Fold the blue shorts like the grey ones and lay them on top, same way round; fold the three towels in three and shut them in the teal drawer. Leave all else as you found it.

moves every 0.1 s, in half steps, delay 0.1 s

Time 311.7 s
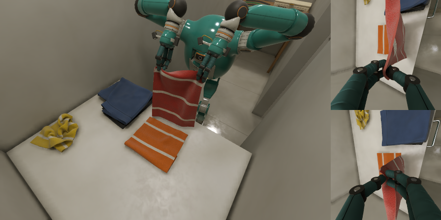C550 R494593394472585456546552572000t500492646i512507646m488508646e470560479 L536591369464585462545552572000t500504646i512495647m488497646e630554405

R510526514 L509524516502500497500e511520488
R508528510503500499500 L506530509502500497500e507514490
R502530504503500499500 L501530503e503508495
R496530492 L494530491
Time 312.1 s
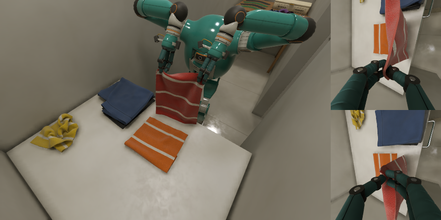C550 R495599396473586458546550573000t500492646i512507646m488508646e468562479 L537597371465586463546550573000t500504646i512495648m488497646e631557403

R488528482501500498500 L488528482
R484524474 L484524474
R480526472 L483526472
R484524474 L483522472
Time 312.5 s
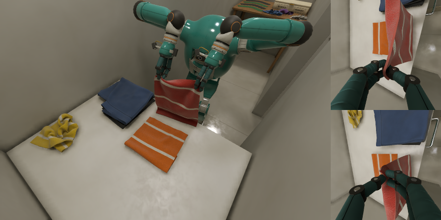C550 R492605391474587458546549573000t500492646i512507646m488508646e468566476 L534603366465586463546550573000t500504646i512495648m488497646e628560401

R485522475 L484522474
R484522477 L484522477
R484520477 L486522478
R486520478 L486518478
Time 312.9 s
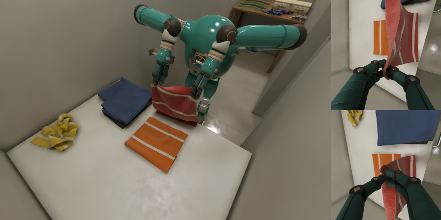C550 R488610385474587458547549573000t500492646i512507646m488508646e469569474 L530607361465586463546550573000t500504646i512495648m488497646e624563399

R487518479499500502500 L487516479
R487516479 L487516479
R490514483 L488514482
R494508491 L493508488
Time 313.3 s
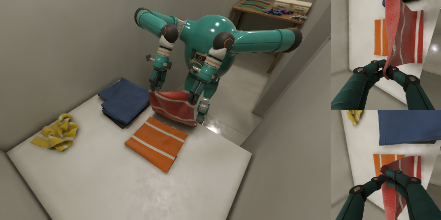C550 R486614381473587458546550573000t500492646i512507646m488508646e470572471 L528611356465586463546550573000t500504646i512495647m488497646e621565398

R497500498
hold
hold
R500500500
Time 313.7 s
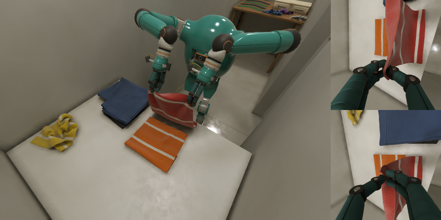C550 R485614381473587458546550573000t500492646i512507646m488508646e470572471 L527611356465586463546550573000t500504646i512495648m488497646e620566398

hold
hold
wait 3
R503488502 L502490504
R504476505 L504478508
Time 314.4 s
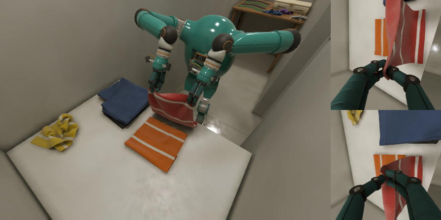C550 R486613381473587458546550573000t500492646i512507646m488508646e470571471 L528611356465586463546550573000t500504646i512495647m488497646e620565398

R504470508 L506470509
R504470508 L506470509
R505468506 L504466508e500480510
R504464505 L503464507502500501500
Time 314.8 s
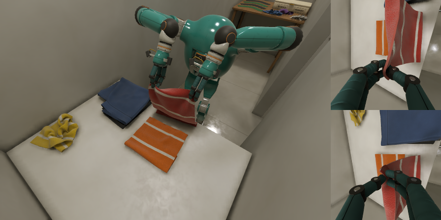C550 R487606382473587458546550573000t500492646i512507646m488508646e471568472 L529604358465586463546550573000t500504646i512495647m488497646e621562400

R503458507 L504460508
R503458507 L505456506
R504462505 L502460504
R500476500 L500476500
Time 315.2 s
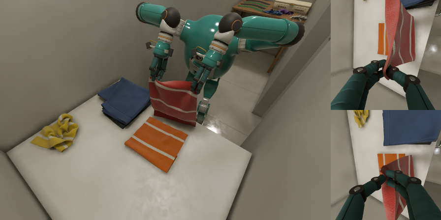C550 R487598384473587458546550573000t500492646i512507646m488508646e472565473 L530595359464586464546550574000t500504646i512495647m488497646e621559401

R490490486 L490492486
R483504472 L482506473
R480516469 L480514469
R482518473 L483516472
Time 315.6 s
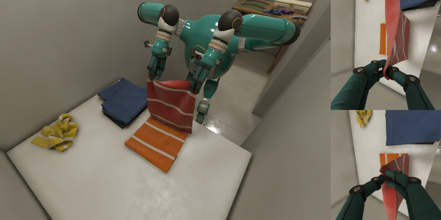C550 R484598379474587458546550574000t500492646i512507646m488508646e475566470 L526595354465586464546550574000t500504646i512495647m488497646e616560401

R486520478 L487520477
R488524482 L488524482
R490526483 L490526483
R492524487e501508496 L492524487
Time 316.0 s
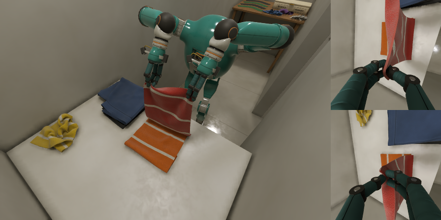C550 R482603374473587458546550573000t500492646i512507646m488508646e476569468 L524600350464586464546550574000t500504646i512495647m488497646e613564400

R497516493e500502500 L495514494
L498504499
hold
hold
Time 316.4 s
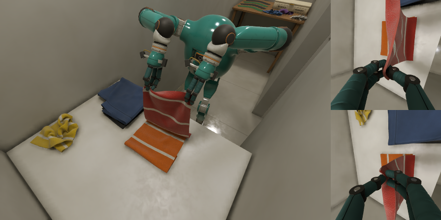C550 R481605374473587458546550573000t500492646i512507646m488508646e476569467 L523602349464586464546550574000t500504646i512495647m488497646e612564399

hold
hold
L501500498
hold
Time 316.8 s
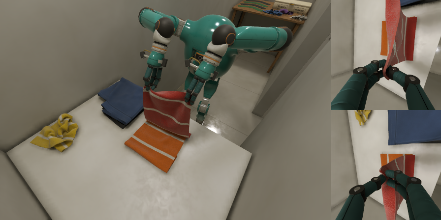C550 R481605374473587458546550573000t500492646i512507646m488508646e476569467 L523602349464586464546550574000t500504646i512495647m488497646e612565399

hold
hold
hold
hold
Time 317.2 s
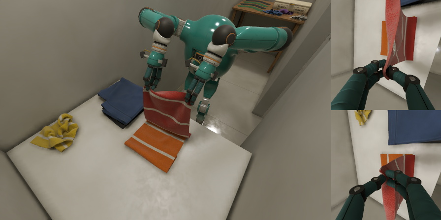C550 R481605374473587458546550573000t500492646i512507646m488508646e476569467 L523602349464586464546550574000t500504646i512495647m488497646e612565399

R501488506 L500490500
R505478511 L502482501
R508472513 L501478506
R510474514 L503478507
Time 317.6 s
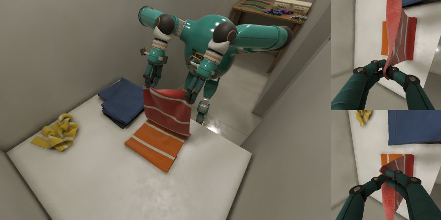C550 R482601375474587458546550573000t500492646i512507646m488508646e476567468 L524599349464586464546550574000t500504646i512495647m488497646e612564400

R509474516 L504476508
R509474518 L506476509
R511474520 L507478512
R513474521 L508480513499498497500
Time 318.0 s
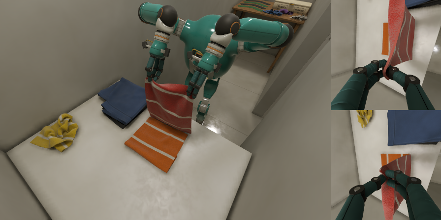C550 R484595379473587458546550573000t500492646i512507646m488508646e475564471 L525594351464586464546550574000t500504646i512495647m488497646e613561401

R516476523 L510478514
R515476525 L510478517
R516476526 L514478522e519484508
R520478528 L517478528e525480510
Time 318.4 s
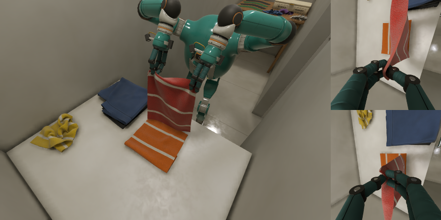C550 R488590385473586457546550573000t500492646i512507646m488508646e474561474 L527589355466586463546550574000t500504646i512495647m488497646e615558403

R520482531501500498500 L521480534e529484508
R522486532 L522486535e530488506
R522498535 L522498535e534492504
R522506535 L521506536e535496502
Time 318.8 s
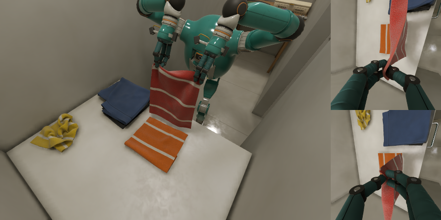C550 R493587392474587458546550573000t500492646i512507646m488508646e472558478 L532586363466586463545550574000t500504646i512495647m488497646e622555404

R518514527 L517514528e529500500
R510520517 L510520517e520504499
R498526499 L499526497e503508495
R488530482 L489528480e491512492
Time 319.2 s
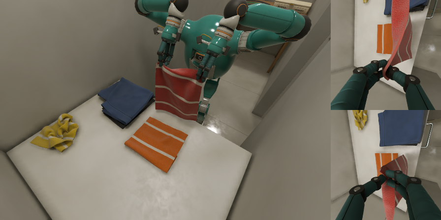C550 R495591396473587458546550573000t500492646i512507646m488508646e470559479 L534590366466586463545550574000t500504646i512495647m488497646e626556404

R484528474 L484530474e484512491
R485526475500498500500 L484528474
R486526478 L486524478
R486524478 L487520479
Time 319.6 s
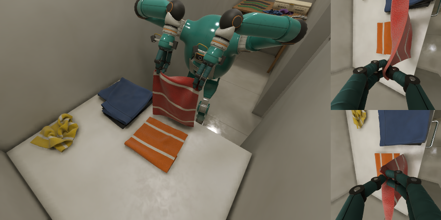C550 R491597390474587458546549574000t500492646i512507646m488508646e470563477 L531596361466586463546549574000t500504646i512495647m488497646e622559402

R487520479 L487522479
R487520479 L487520479
R488518482 L486518481
R489516485 L490516483
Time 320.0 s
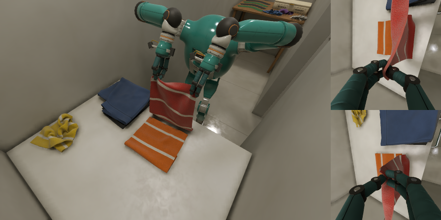C550 R489602386474587458546549574000t500492646i512507646m488508646e470566474 L528601356466586463546549574000t500504646i512495647m488497646e619561400

R494510491 L494508491
hold
L500500500
hold
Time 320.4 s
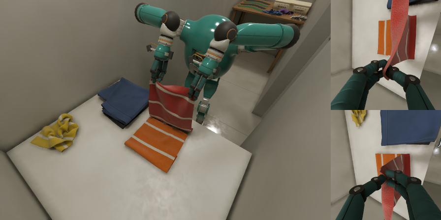C550 R488603385474587458546550574000t500492646i512507646m488508646e470566474 L527602355466586463546550574000t500504646i512495647m488497646e618562400

hold
hold
hold
hold
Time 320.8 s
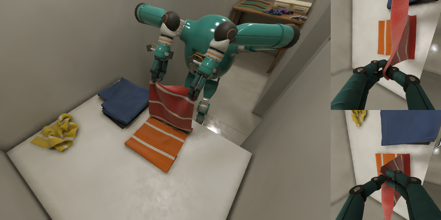C550 R488603385474587458546550574000t500492646i512507646m488508646e470566474 L527602355466586463546550574000t500504646i512495647m488497646e618562400

hold
hold
hold
hold
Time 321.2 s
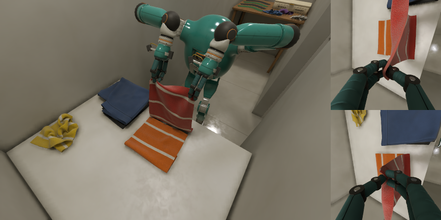C550 R488603385474587458546550574000t500492646i512507646m488508646e470566474 L527602355466586463546550574000t500504646i512495647m488497646e618562400

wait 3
R498500499
R496506492500498500500 L496506495500498500500
R492514483500496500500 L495514489500496500500
R490518479500494500500 L493518485500496500500
R490518479499494502500 L494518484499494502500
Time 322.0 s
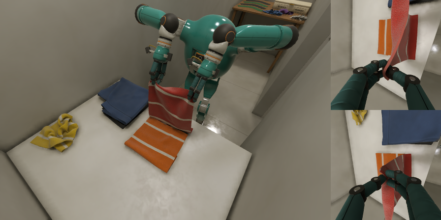C550 R486605382475587457543550575000t500492646i512507646m488508646e470568472 L526604353466586463544550575000t500504646i512495647m488497646e616563399

R489518480497494501500 L492518483499492502500
R490520479498494499500 L492520483500494500500
R489522478500494500500 L491522482500494500500
R489524478499492502500 L490524479500494500500
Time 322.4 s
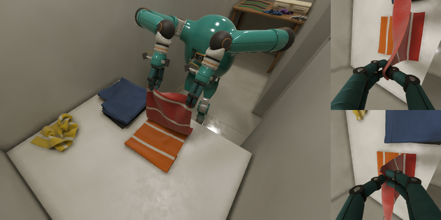C550 R484610377477587455540550577000t500492646i512507646m488508646e471572470 L525609349468586461540550577000t500504646i512495647m488497646e614566399

R487524477 L490524479500496500500
R486524474500498500500 L489526478
R486526474 L486526474
R488528475 L486528474
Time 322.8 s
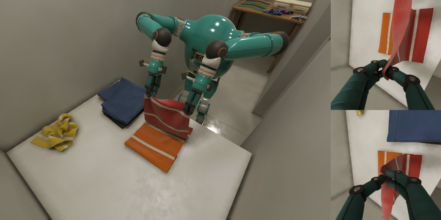C550 R481615371478586455538550578000t500492646i512507646m488508646e472576467 L522614344468586460538550578000t500504646i512495647m488497646e609569397

R489530480 L490530479500498500500
R495530489 L493530488
R502532501 L500532500497500501500
R505534511497500501500e485504511 L505532511
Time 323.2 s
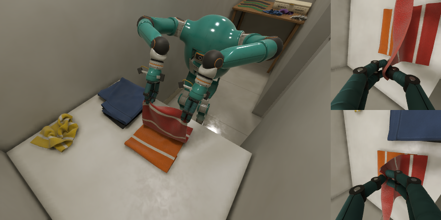C550 R480622368478586455538550578000t500492646i512507646m488508646e472579465 L521621341469586460538550578000t500504646i512495648m488497646e607573396

R509530518496500502500 L510530517496500502500e524494497
R515526525494500501500 L512528525495500504500
R514524526493500503500 L515524527495500504500
R514522526495500504500 L512522528494500501500
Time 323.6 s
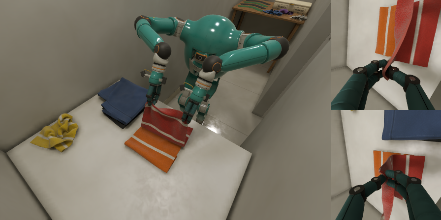C550 R482628373476584451537554575000t500492646i512507646m488508646e467579470 L523628346467584457537554576000t500504646i512495647m488497646e614572396

R514522526496498502500 L512522525494500501500
R512522525494500501500 L512522525496500502500
R513522523494500501500 L512522525495500504500
R511520522496500502500 L513520523
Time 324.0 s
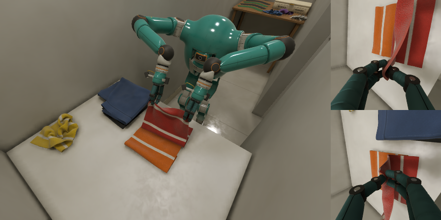C550 R485633379475581448536558573000t500492646i512507646m488508646e464580473 L526632352465581453536558573000t500504646i512495647m488497646e618571395

R510518521496500502500 L511518522496500502500
R510518521496500502500 L511518520494500501500
R511518520497500501500 L509518518494500501500
R509516516497500501500 L508516517
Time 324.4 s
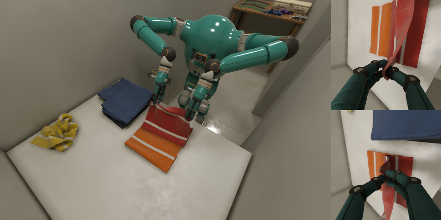C550 R487637383474579445535561571000t500492646i512507646m488508646e461581475 L528636356464579450535561571000t500504646i512495647m488498646e622572395

R505508511 L507510512
R502502504
hold
hold
L500500500499500502500
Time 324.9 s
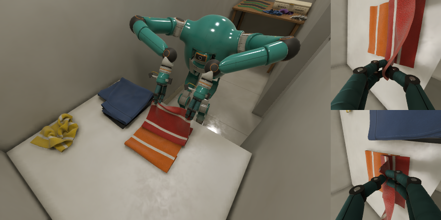C550 R488638385473579445535562571000t500492646i512507646m488508646e461582476 L529638358464579450535561571000t500504646i512495647m488498646e622572395

hold
R498494499 L499494497
R496484495501500498500 L497484493501498498500
R496478492504500498500 L494476491504500498500
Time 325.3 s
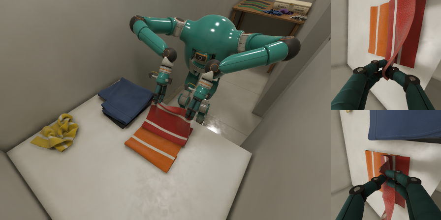C550 R488637384473579445535561571000t500492646i512507646m488508646e461581476 L529637357463578450534562571000t500504646i512495647m488498646e622571395

R494476491506500499500 L494472491505500496500
R493474488 L493472488504500498500
R495472487504500498500 L493472485504500498500
R495470487507500497500e511486495 L493470485504500498500
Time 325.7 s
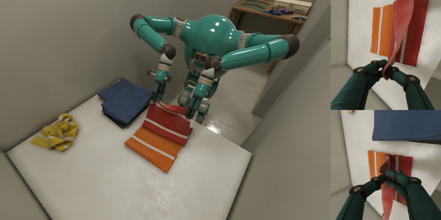C550 R487632382474581447535559573000t500492646i512507646m488508646e463579475 L527631355465581452535558573000t500504646i512495647m488498646e620570396

R493470485e515480493 L493470485504500498500
R490470483506500499500e514488490 L492470483505500496500
R489468480e515490489 L490466479504500498500
R489468478504500498500 L489466478504500498500
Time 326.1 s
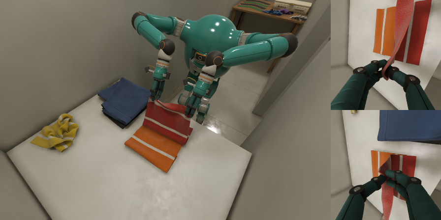C550 R485625379476584451536555576000t500492646i512507646m488508646e466576473 L526624351467583455536555575000t500504646i512495647m488498646e617569397

R486464474504500498500 L488464475504500498500
R488468475504500498500 L488468475504500498500
R489478480504500498500 L491478482504500498500
R493496488503500499500 L495496489
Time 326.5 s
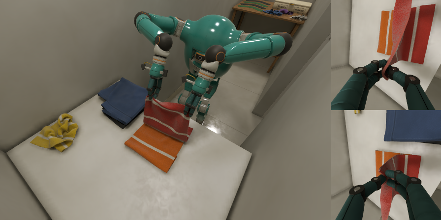C550 R483618373478586453537552577000t500492646i512507646m488508646e470575469 L523617346468585458537552577000t500504646i512495647m488497646e612569397

R500520500 L499520497
R506534509499500502500 L504534508e508500498
R509532518496500502500 L508532517496498502500e520496499
R512524525493500503500 L512524525492498504500e527496496
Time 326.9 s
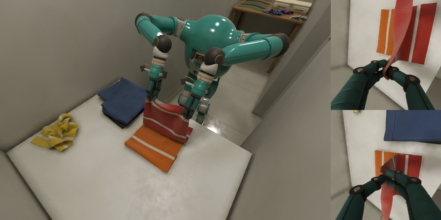C550 R483622374478586454537551578000t500492646i512507646m488508646e468577470 L523621346468585458537552577000t500504646i512495647m488498646e613569397

R514522529492500502500 L514524529493500503500e530496499
R514522526493500503500 L514522526495500504500
R512526525496500502500 L512524525496500502500
R513522523496500502500 L513522523496500502500
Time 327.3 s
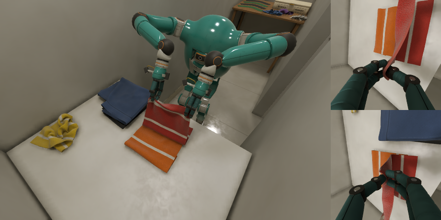C550 R485627380475583449535556575000t500492646i512507646m488508646e464577474 L526626352466582454535557575000t500504646i512495647m488498646e619569397

R510522524494500501500 L513522523494500501500
R511518522 L510518524494500501500
R511518520496500502500 L509518523496500502500
R509516518496500502500 L511518520496500502500
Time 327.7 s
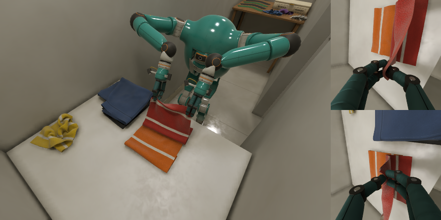C550 R488632385474580446535559572000t500492646i512507646m488508646e461579477 L529631358465580451534560572000t500504646i512495647m488498646e622569397

R509516518496500502500 L511518520496500502500
R507512515497500501500 L506512516
hold
hold
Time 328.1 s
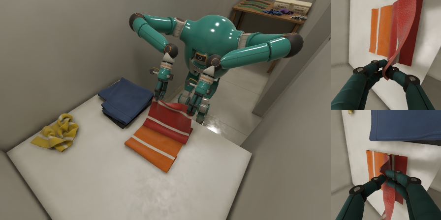C550 R489635388473579444534562571000t500492646i512507646m488508646e460579478 L530634361464578449534562571000t500504646i512495647m488498646e624569396

R500500500
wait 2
R500500500
hold
L502500501
R504508505499500502500 L505508506497500501500
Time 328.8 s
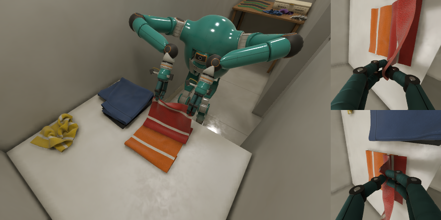C550 R489635388473579444534562571000t500492646i512507646m488508646e460579478 L530634361464578449534562571000t500504646i512495647m488498646e624569396

R507520512496500502500e497498505 L508516513
R509528518496500502500e494504505 L509522518496500502500
R509526518496500502500 L511526522494500501500
R509530518496500502500 L513530523494500501500
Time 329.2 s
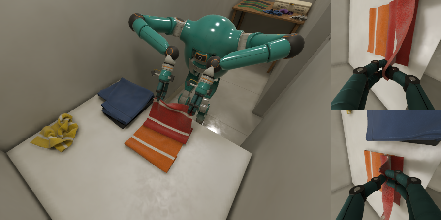C550 R491640391472577442533564569000t500492646i512507646m488508646e459581478 L532638365463576447533564569000t500504646i512495647m488498646e626570396

R509530518496500502500 L513530523496500502500
R512532518494500501500 L512530525496500502500
R510530517494500501500 L512530525494500501500
R508532517496500502500 L512532525494500501500
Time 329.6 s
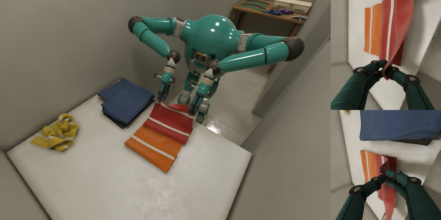C550 R493647395471574439532567567000t500492646i512507646m488508646e458585479 L535645371462574444532567567000t500504646i512495647m488498646e627573395

R509530516496498502500 L512534525494500501500
R509530516494498501500e499512497 L514536526494500501500e497516493
R507528515493500503500 L512534525495500504500e493514495
R507526512495500504500 L511534522495500504500
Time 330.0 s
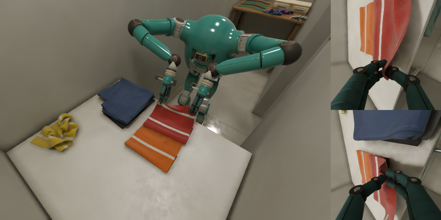C550 R495653398470571436530571564000t500492646i512507646m488508646e457588478 L538652376460570441531571564000t500504646i512495647m488498646e626577393

R505528511496500502500 L510532521494500501500
R503524507496500502500 L511532520494500501500
R503522507496500502500 L511532520496500502500
R504522505496500502500 L509530518496500502500
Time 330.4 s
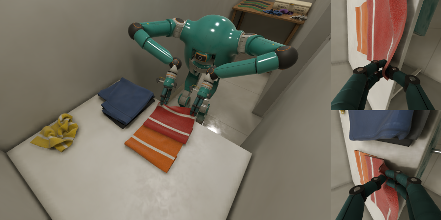C550 R495659400468568434529573562000t500492646i512507646m488508646e457592477 L540659381459568439529573561000t500504646i512495647m488498646e624582392

R504518505 L507526515
R501512503497500501500 L503518509497500501500
R500504500 L502506504
hold
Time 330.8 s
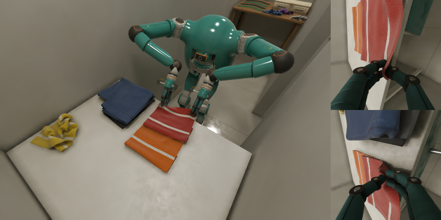C550 R496661401468567433528575560000t500492646i512507646m488508646e457595477 L541663383458566438529575560000t500504646i512495647m488498646e623585391

hold
R500500500 Lt500472481m500521488
Rt500522487i500485492m500485492 Lt500479486i500517490m500515491
Rt500504495i500499497m500499497 Lt500496495i500502496m500499497
Rt500489499i500512500m500511500 Lt500512499i500489499m500486500
Rt500486500i500514501m500513501 Lt500516500i500486499m500483501
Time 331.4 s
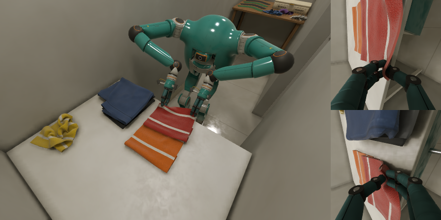C550 R496661401468567433528575560003t500490644i512510645m488510645e457595477 L541663383459566437529575560000t500507644i512492646m488494645e623585391

Rt500485502i500514502m500513502 Lt500516501i500486500m500484502
Rt500492501i500507501m500506501 Lt500508501i500492501m500492501
Rt500498500i500502500 Lt500502500i500498500m500498500
Lt500499500i500501500m500501500
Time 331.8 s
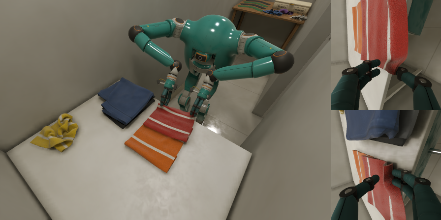C550 R496661401468567433529575560027t500478645i512521646m488521647e457595477 L541663383459566437529575560023t500520645i512481646m488481646e623585391

Rt500501500i500499500 Li500501500
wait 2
R505498511 L505498511
R510496521 L510496521
R513494523e503490499 L513492523
R513490523 L513490523
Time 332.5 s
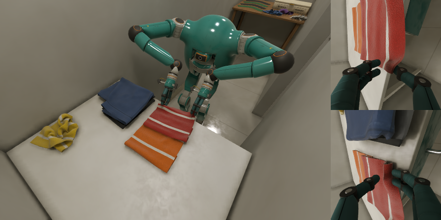C550 R497661404468567433529575560027t500478645i512521647m488521647e457594477 L543662386458566438529575560023t500520645i512481646m488481646e623584391

R511484520 L510486521
R508478517 L508480517
R505472513 L505474513
R503474509 L503474509
